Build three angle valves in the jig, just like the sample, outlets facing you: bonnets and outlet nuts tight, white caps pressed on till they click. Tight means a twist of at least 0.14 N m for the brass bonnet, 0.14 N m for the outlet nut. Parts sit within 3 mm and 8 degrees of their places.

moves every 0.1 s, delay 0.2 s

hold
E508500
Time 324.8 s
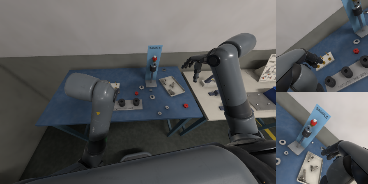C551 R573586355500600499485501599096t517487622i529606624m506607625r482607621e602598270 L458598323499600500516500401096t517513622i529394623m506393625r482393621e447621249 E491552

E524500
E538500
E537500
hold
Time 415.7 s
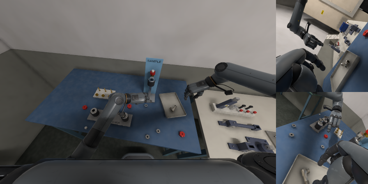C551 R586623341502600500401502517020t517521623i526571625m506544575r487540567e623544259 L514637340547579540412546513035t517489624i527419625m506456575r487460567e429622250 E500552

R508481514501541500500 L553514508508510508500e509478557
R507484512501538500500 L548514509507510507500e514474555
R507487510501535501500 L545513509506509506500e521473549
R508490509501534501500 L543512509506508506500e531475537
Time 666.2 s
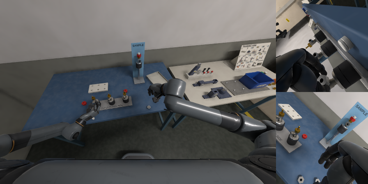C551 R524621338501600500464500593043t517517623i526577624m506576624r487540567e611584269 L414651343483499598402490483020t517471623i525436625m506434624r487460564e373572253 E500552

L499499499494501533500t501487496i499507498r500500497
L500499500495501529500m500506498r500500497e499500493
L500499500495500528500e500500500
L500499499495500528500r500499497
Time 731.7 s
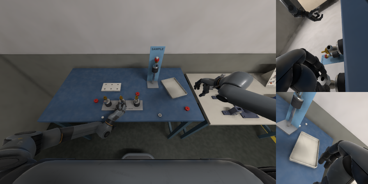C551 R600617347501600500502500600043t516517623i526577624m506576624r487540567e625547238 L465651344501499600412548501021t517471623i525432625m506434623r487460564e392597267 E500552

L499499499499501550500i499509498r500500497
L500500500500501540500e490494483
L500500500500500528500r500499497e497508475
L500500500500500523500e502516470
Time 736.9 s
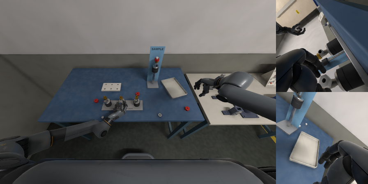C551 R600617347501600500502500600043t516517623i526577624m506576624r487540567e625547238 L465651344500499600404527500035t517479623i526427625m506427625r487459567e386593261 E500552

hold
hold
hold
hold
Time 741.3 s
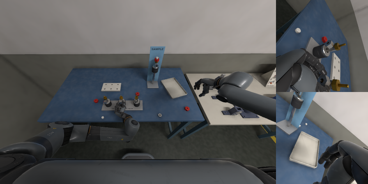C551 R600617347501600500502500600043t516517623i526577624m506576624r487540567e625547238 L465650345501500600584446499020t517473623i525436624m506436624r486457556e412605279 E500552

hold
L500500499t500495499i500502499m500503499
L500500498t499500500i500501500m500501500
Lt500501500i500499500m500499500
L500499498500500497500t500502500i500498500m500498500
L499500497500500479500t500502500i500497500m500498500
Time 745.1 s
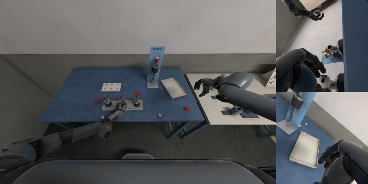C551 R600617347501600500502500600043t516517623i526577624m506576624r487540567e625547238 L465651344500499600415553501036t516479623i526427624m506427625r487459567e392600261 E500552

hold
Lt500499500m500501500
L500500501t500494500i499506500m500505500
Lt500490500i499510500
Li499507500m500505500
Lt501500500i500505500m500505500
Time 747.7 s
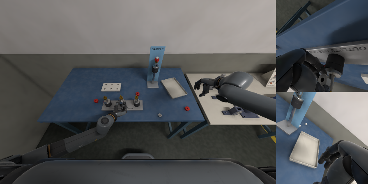C551 R600617347501600500502500600043t516517623i526577624m506576624r487540567e625547238 L465650345502499600433426500019t516471623i525435625m506437624r486457557e387598247 E500552

L500499501500499519500
L500499500500499535500e510503526
L500500501500500547500
L501500500499500551500t502489497i499509498m500503499
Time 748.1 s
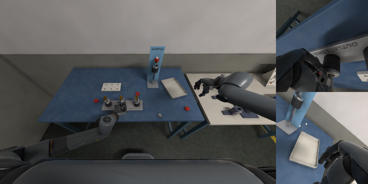C551 R600617347501600500502500600043t516517623i526577624m506576624r487540567e625547238 L465650345501499600451413500019t516471623i525435625m506436624r486457557e386596255 E500552

L501499500500499552500t502487497m500504499
L502499500500499552500t502486496
L502500500500499552500i499510497
L501500500500499551500
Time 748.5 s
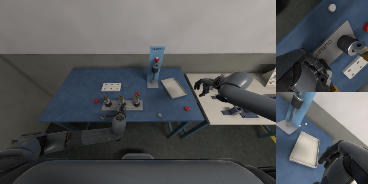C551 R600617347501600500502500600043t516517623i526577624m506576624r487540567e625547238 L465650345502499600523403499019t516471623i525435625m506436624r486457557e397601268 E500552

L501499500500499541500
L501499501500499521500
L500499500
Lt502489498i499509498m500503499
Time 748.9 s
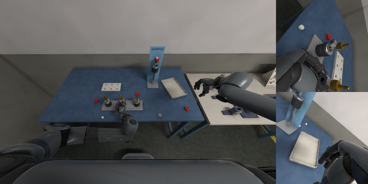C551 R600617347501600500502500600043t516517623i526577624m506576624r487540567e625547238 L465651345501500600582443499019t516471623i525434625m506436624r486457557e411606277 E500552

Lt502492498i499508498m500502499
L500499500501500500500t502490498m500503499
Lt502489497i499509497
L501500499t501495499i500504499m500502500
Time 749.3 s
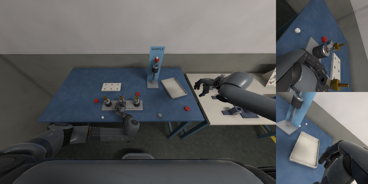C551 R600617347501600500502500600043t516517623i526577624m506576624r487540567e625547238 L465650345501500600585447500019t516471623i525434625m506436624r486457557e412606278 E500552

L500500498t500501500i500499500m500499500
hold
Lt500502500i500498500m500498500
L500500498500500486500t500502500i500498500m500498500
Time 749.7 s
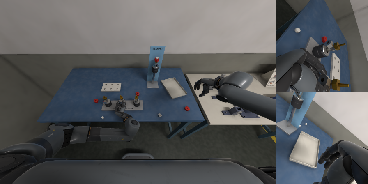C551 R600617347501600500502500600043t516517623i526577624m506576624r487540567e625547238 L465651345501500600585447499020t516472623i525434625m506436624r486457557e412607277 E500552

L500500496500500465500t500503500i500497500m500497500
L499500494500500453500t500506500i501494500m500493500r500502504
L498499494500500449500t501505500i500496499m500494500r500501505
L499499496500500448500t501504500r500501505
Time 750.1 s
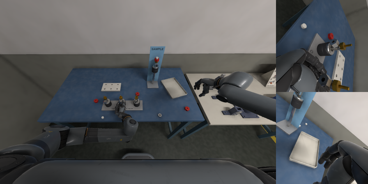C551 R600617347501600500502500600043t516517623i526577624m506576624r487540567e625547238 L465651344501500600569427499026t516474623i526431625m506433624r486457557e407606274 E500552

L499500499501501449500r500501505
L500500500501501449500r500501505
L500500500501501448500r500501504
L499500499500501458500
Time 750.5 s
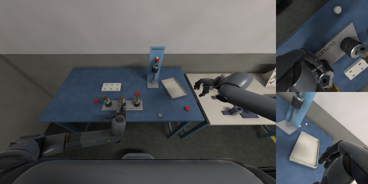C551 R600617347501600500502500600043t516517623i526577624m506576624r487540567e625547238 L465650343500499600498400499035t517479623i526427624m506427624r487459562e393600263 E500552

L499502498500502473500
L500501500501501481500
L500501500500501484500
L500500500500501485500
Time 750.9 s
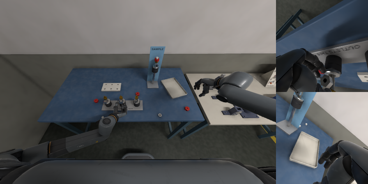C551 R600617347501600500502500600043t516517623i526577624m506576624r487540567e626547238 L465650343500499600441420499036t517479623i526427624m506427624r487460566e386597250 E500552

L500500500501500484500e509511476
L499501500501500484500e505506486
L499502500500500485500
L500502501499500485500
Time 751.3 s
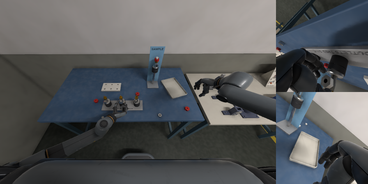C551 R600617347501600500502500600043t516517623i526577624m506576624r487540567e625547238 L465650343500498600423437499036t517479623i526427624m506427624r487460566e388601240 E500552

L500500502500501485500
L499500501500501484500
L500500500500501484500
L501499500500501484500
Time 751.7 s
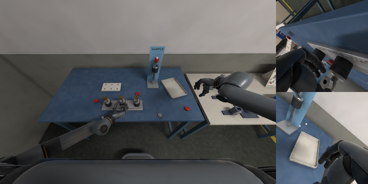C551 R600617347501600500502500600043t516517623i526577624m506576624r487540567e625547238 L465651343500498600410456500036t517479623i526427624m506427624r487460566e385596247 E500552

L500500501500500476500
L500500503500499462500
L501500505500500452500
L501501505500501449500
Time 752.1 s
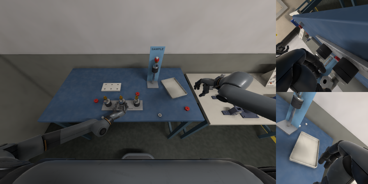C551 R600617347501600500502500600043t516517623i526577624m506576624r487540567e625547238 L465651343500498600401483500036t517479623i526427624m506427624r487460566e383592256 E500552

L501501503500501460500
L501500500500500481500
hold
hold
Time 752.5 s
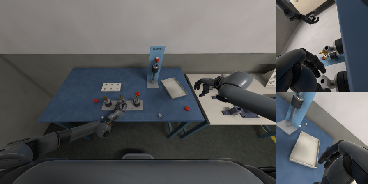C551 R600617347501600500502500600043t516517623i526577624m506576624r487540567e625547238 L465651345501499600413549501036t517479623i526427624m506427624r487460566e392600261 E500552

hold
hold
hold
hold
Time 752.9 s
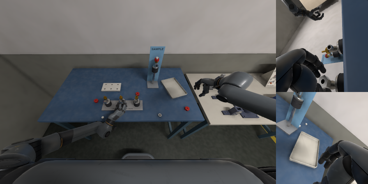C551 R600617347501600500502500600043t516517623i526577624m506576624r487540567e625547238 L465651345500499600415553501036t517479623i526427624m506427624r487460566e393601261 E500552

hold
L499500500t500495500i500504500m500505500
Lt500490500i499510500m500510500
Lt500497500i500501500m500501500
Lt501493499i500503500m500503499r500500498
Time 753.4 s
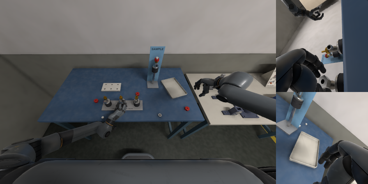C551 R600617347501600500502500600043t516517623i526577624m506576624r487540567e625547238 L465651345500499600415553501034t517478623i526428624m506428624r487460566e392601261 E500552

Lt501489497i500503499m500503498r500500497
L500500500500500503500i500505499m500506498
L500500500500500521500t501491498i500505499r500500497
L500499500500500541500t501491498i500506499m500504499r500500497
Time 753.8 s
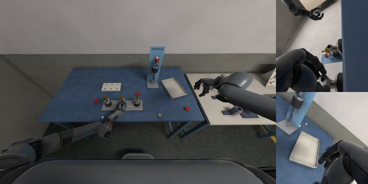C551 R600617347501600500502500600043t516517623i526577624m506576624r487540567e625547238 L465651345500499600415553501022t517471623i525432624m506433624r487460565e392601261 E500552

L499500501500500550500t501490498i499507499m500505499
L499500500500500549500t501489497i499508498r500500497
L499500500499501537500e492497481
L500500500499501523500t501487496i499508498m500506498r500499497
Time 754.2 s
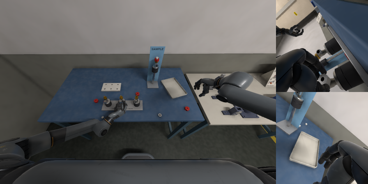C551 R600617347501600500502500600043t516517623i526577624m506576624r487540567e625547238 L465651345500498600400504500020t517470623i525432625m506434624r487460561e385593260 E500552

L500500501500500516500
L500500501500500515500
L500500500500500515500r500499499
L501501500500499516500
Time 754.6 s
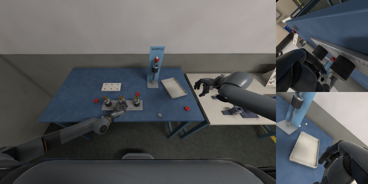C551 R600617347501600500502500600043t516517623i526577624m506576624r487540567e625547238 L465650345501499600407462500019t517470623i525433624m506435624r487459558e384594252 E500552

L501498501501500514500e528530459
L499498500501500512500e512511484
L499500501501500512500
L499502501500499512500
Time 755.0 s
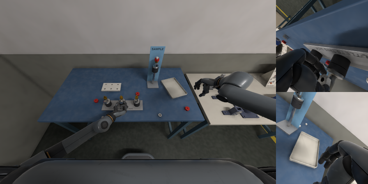C551 R600617347501600500502500600043t516517623i526577624m506576624r487540567e625547238 L465650345501499600418443501019t516470623i525433624m506435624r487458557e392604237 E500552

L498502501500499511500
L499501500500500511500
L499501500500500512500
L500501501500499511500
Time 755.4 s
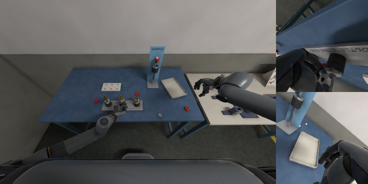C551 R600617347501600500502500600043t516517623i526577624m506576624r487540567e625547238 L465650345501498600429430500019t516470623i525433624m506436623r487458557e388600244 E500552

L500501501500499511500
L499501501499500512500t503487497r500499499
L499500501500500525500
L500500501500499541500
